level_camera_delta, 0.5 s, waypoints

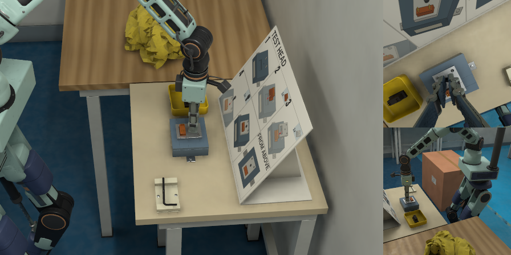R 38 1217 1295, 0 100 1, -10 1 -99, 8. Base. Camera 2082, 2 69 73, 100 -3 0

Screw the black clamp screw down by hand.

R500501500499513500510 B500500500
